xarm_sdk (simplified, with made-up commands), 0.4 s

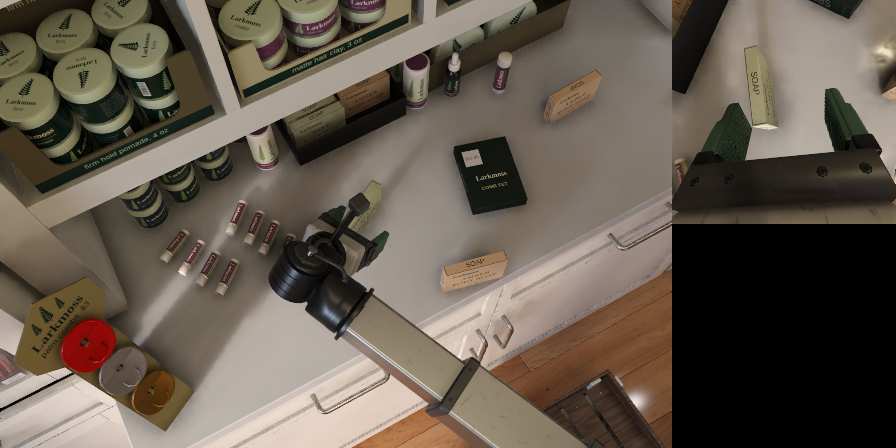R 756 239 1009, 36 -71 -61, -89 -45 0, 76. Camera 291 435 2041, 43 -15 -89, -46 -88 -8
arm.set_servo_cartesian([755.5, 239.1, 1009.2, -179.6, -52.5, -63.4])
arm.set_gripper_position(687)

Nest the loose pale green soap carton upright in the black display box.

arm.set_servo_cartesian([788.4, 223.0, 1009.4, -179.6, -52.0, -62.3])
